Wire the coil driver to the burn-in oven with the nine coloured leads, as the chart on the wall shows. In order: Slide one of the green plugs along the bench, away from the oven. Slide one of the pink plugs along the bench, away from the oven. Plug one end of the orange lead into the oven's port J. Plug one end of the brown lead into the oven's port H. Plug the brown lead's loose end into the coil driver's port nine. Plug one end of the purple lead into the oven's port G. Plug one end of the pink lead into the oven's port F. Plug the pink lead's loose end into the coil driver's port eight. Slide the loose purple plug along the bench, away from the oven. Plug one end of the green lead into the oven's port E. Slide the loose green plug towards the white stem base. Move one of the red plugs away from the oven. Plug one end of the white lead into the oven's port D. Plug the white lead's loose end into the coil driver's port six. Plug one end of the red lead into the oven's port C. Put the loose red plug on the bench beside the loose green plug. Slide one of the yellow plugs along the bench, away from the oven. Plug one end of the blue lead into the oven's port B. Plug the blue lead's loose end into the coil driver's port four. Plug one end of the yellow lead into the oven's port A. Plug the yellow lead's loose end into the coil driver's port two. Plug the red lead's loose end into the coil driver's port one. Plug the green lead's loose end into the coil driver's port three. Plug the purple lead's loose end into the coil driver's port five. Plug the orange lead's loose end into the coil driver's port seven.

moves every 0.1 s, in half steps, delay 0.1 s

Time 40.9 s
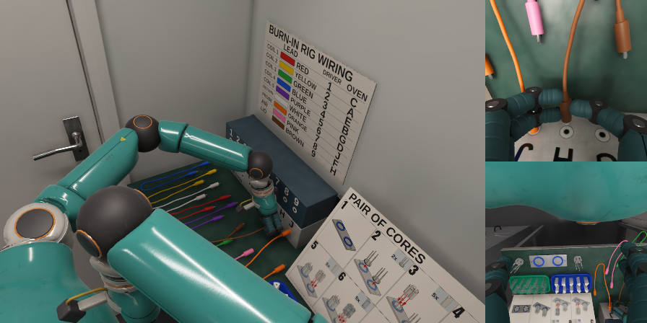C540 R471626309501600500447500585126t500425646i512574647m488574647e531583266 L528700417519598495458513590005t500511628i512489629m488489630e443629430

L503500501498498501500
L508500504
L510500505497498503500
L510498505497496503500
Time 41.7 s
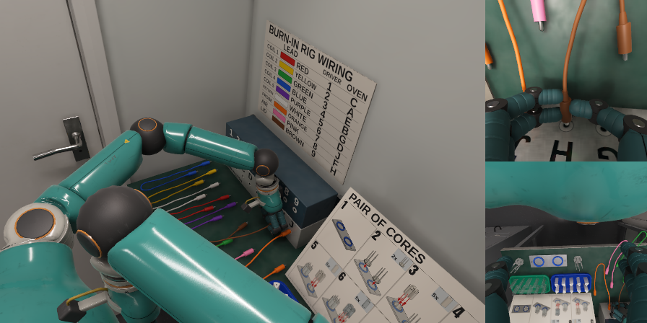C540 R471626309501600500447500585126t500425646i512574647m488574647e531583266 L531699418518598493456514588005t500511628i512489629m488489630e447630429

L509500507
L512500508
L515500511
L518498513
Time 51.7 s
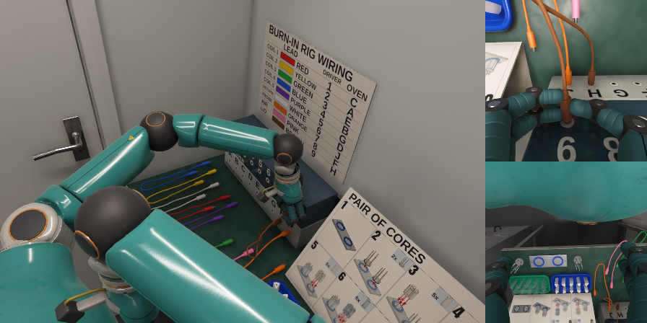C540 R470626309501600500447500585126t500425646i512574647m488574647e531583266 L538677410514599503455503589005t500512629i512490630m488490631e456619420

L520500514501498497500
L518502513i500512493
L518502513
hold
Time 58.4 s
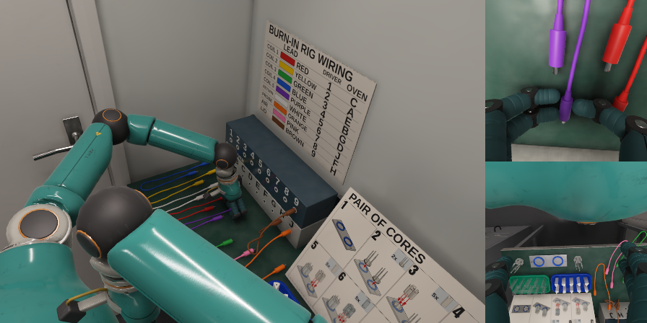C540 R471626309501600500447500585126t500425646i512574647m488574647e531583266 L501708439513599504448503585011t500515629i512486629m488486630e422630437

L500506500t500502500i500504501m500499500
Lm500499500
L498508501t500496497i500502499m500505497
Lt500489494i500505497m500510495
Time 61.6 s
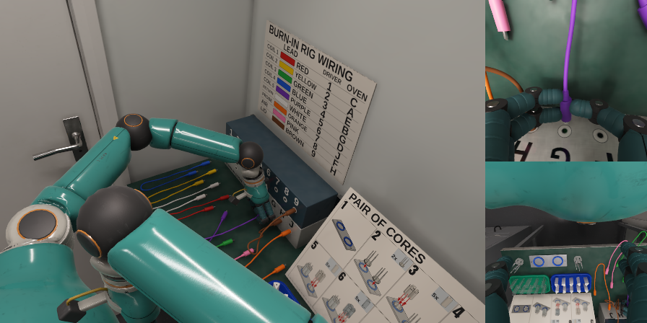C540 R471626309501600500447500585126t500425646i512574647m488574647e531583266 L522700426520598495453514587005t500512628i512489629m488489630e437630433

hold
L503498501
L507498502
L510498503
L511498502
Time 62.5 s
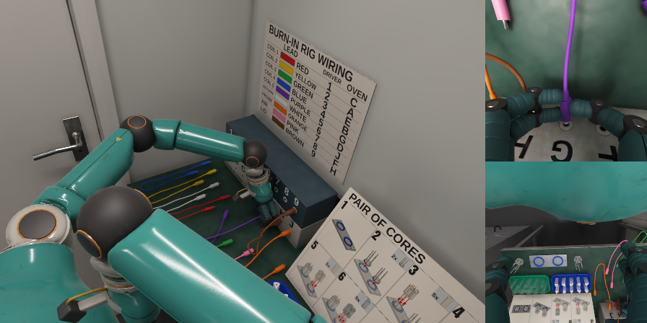C540 R471626309501600500447500585126t500425646i512574647m488574647e531583266 L525699428520598495453514587005t500512628i512489629m488489630e439631432

L511500507t500491495i500509495m500510495
L512500508t500490494i500510494m500511494
L514500510502500499500t500488493i500511493m500512493
L515500511
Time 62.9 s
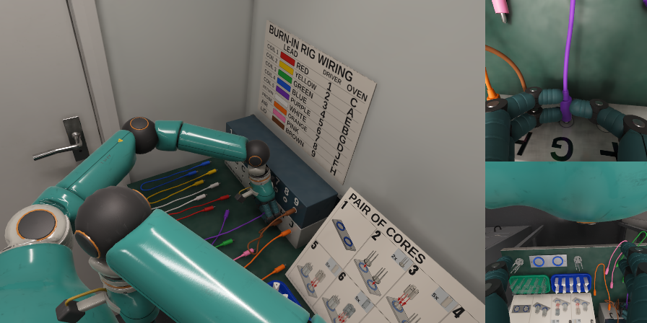C540 R471626309501600500447500585126t500425646i512574647m488574647e531583266 L527699428520598495454514587005t500512628i512489629m488489630e441632432

L518498513
L518500513
L515500511t500487492i500510495
hold
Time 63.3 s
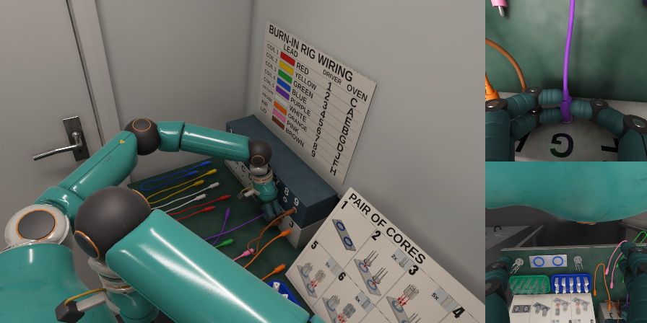C540 R470626309501600500447500585126t500425646i512574647m488574647e531583266 L528699429519598495454513588005t500512628i512489629m488489630e443632431

L512500508
L508500505
L504500505
L501500502
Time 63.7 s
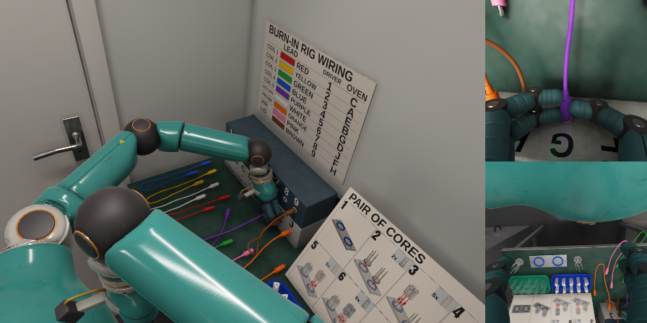C540 R470626309501600500447500585126t500425646i512574647m488574647e531583266 L528699429520598495454513588005t500512628i512490629m488489630e442632431

L500500500
hold
hold
Lt500491495i500507497m500508496
Lt500498499i500502499m500502499
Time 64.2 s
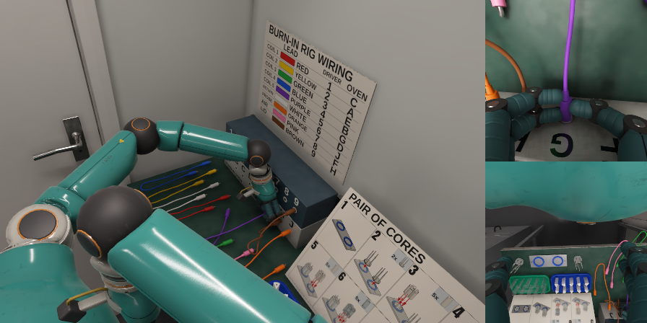C540 R471626309501600500447500585126t500425646i512574647m488574647e531583266 L528699429520598496454513588006t500512629i512489629m488489630e442632431

Lt500501500i500499500m500499500
Lt500502500i500498500m500498500
Lt500503500i500497500m500497500
Lt500503500i500497500m500497500
Lt500503500i500497500
hold
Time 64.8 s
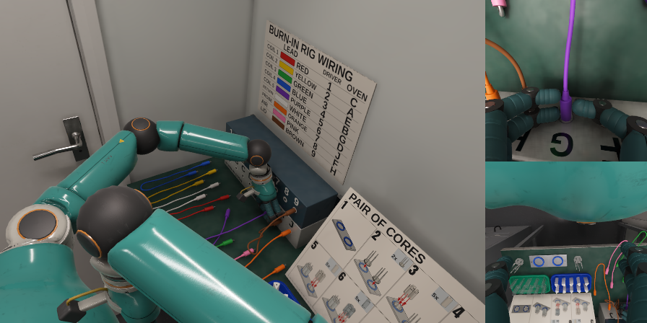C540 R471626309501600500447500585126t500425646i512574647m488574647e531583266 L528699429520598496454513588013t500516629i512486630m488486631e442632431

Lm500499500
Li500499501m500499500
L498494501m500499500
L495476498t500501501i500499501
L482460498
L451462501501500502500e452472514
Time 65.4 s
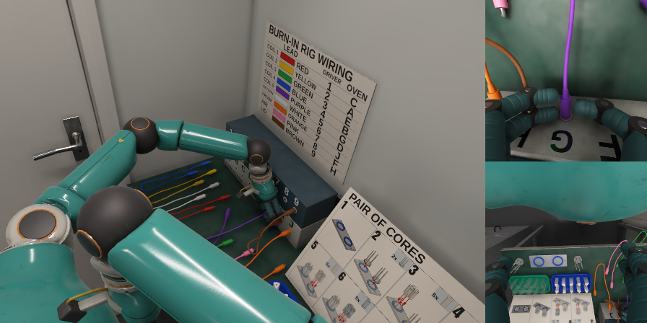C540 R471626309501600500447500585126t500425646i512574647m488574647e531583266 L527697429520598496454513588016t500517629i512484630m488484631e441631432

L422478503503498503500e430472518
L409496502504496505500e422480519
L412510488505494507500e428488514
L432514455505494507500e455488506
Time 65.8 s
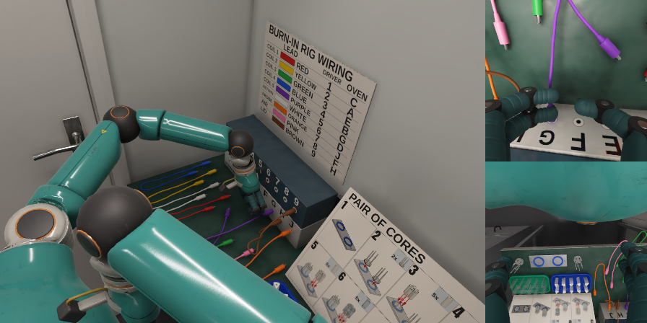C540 R471626309501600500447500585126t500425646i512574647m488574647e531583266 L512692429518598498452511587017t500518630i512484630m488484631e427626435

L456516427505494509500
L484516412505494507500
L509516409502496506500
L531516418
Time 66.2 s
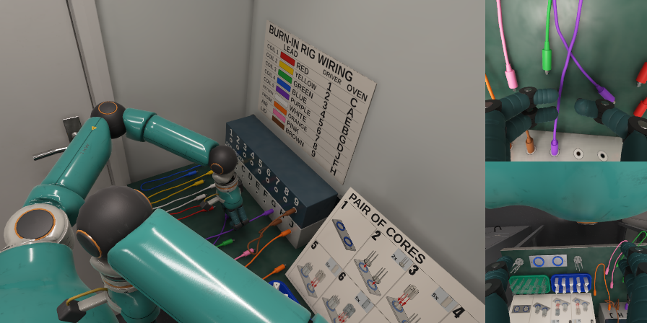C540 R471626309501600500447500585126t500425646i512574647m488574647e531583266 L502694418514599503448505585017t500518630i512484630m488484631e423624436

L543516433
L542514448e562506483
L534508464e547500482
L519504482
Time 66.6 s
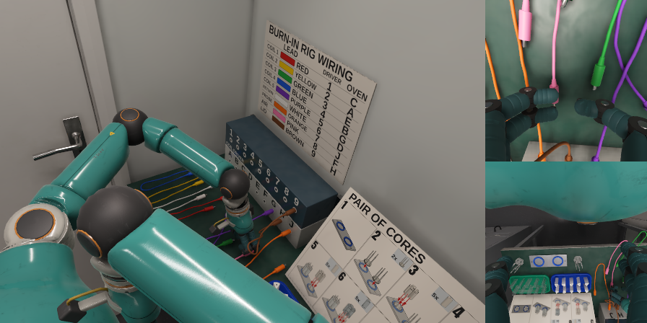C540 R471626309501600500447500585126t500425646i512574647m488574647e531583266 L508698402512599504447503585017t500518630i512484630m488484631e437626432

L505502496500500500500
hold
L500500500
hold
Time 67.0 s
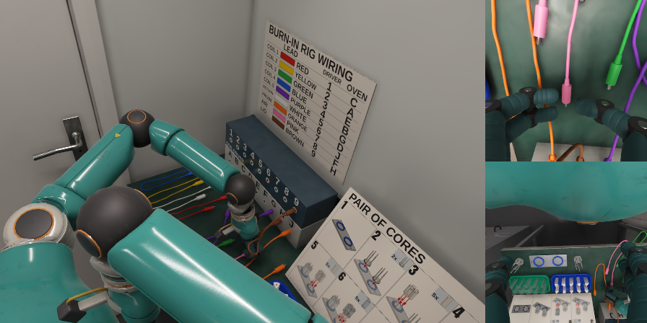C540 R471626309501600500447500585126t500425646i512574647m488574647e531583266 L512699398512599504447503585017t500518630i512484630m488484631e440626431

hold
L500514500499498498500
L502528499499496498500
L502532499
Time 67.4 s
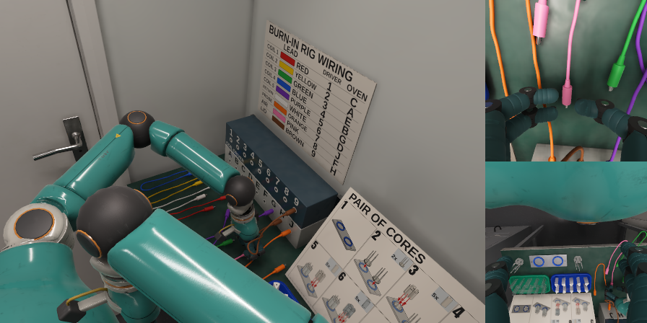C540 R471626309501600500447500585126t500425646i512574647m488574647e531583266 L512700398512599504446504584017t500518630i512484630m488484631e440626431

L501528502
L498526501
L500522500
L500514500
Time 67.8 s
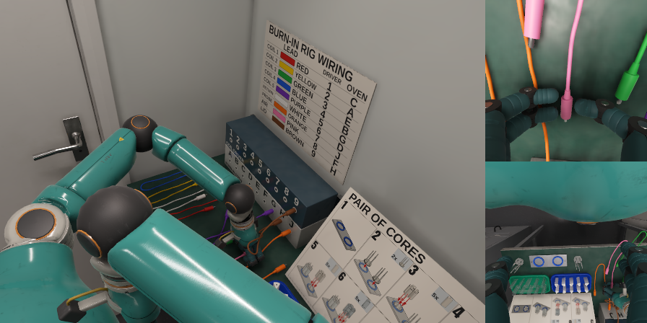C540 R471626309501600500447500585126t500425646i512574647m488574647e531583266 L512707398512599504445504584017t500518630i512484630m488484631e441630431

hold
Li500499501
Lm500499500
Lt500496500i500503501m500504500
Lt500495500i500504501m500505500
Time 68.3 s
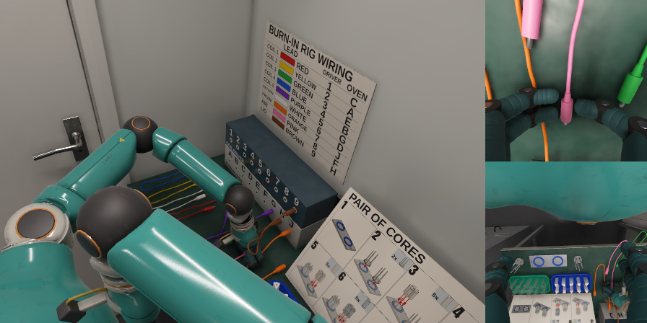C540 R471626309501600500447500585126t500425646i512574647m488574647e531583266 L512708398513599504445504584017t500518629i512484630m488484631e441631431

L500506500
Lt500496500i500504501m500505500
L499506503t500502500i500504501m500500499
L499508503i500504501
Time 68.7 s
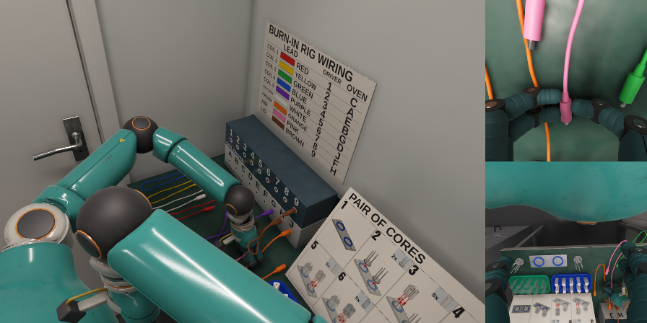C540 R471626309501600500447500585126t500425646i512574647m488574647e531583266 L512708398513599504445504584008t500513629i512488630m488488631e442631431

Lt500498499i500501500m500503499
Lt500491496i500505498m500508497
L497506503t500486492i500509495m500513494
Lt500485491i500510495m500513493
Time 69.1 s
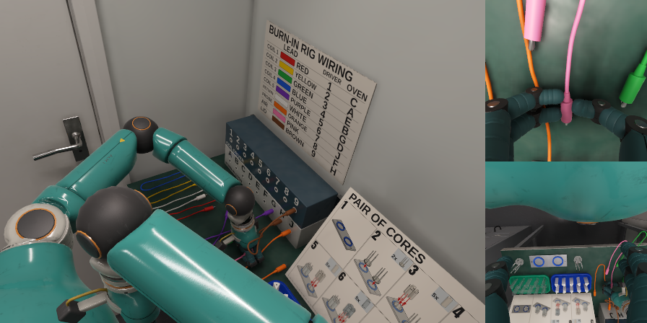C540 R471626309501600500447500585126t500425646i512574647m488574647e531583266 L512708398513599504445504584007t500513629i512490629m488489630e442631431

L499506503m500513493
L499508503i500510495
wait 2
L498480501
L498456501
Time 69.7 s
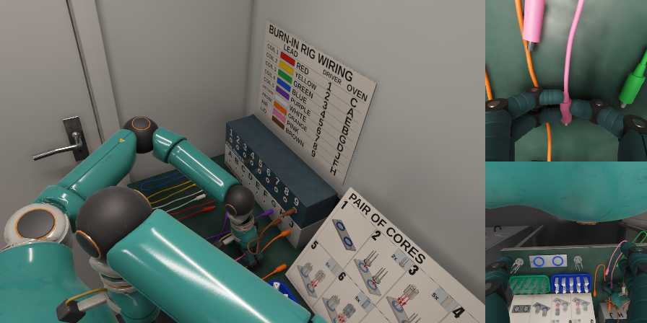C540 R471626309501600500447500585126t500425646i512574647m488574647e531583266 L512708398513599504445504584005t500512628i512490629m488489630e442631431

L500432500
L500418500
L500410500
L500410500e493454492
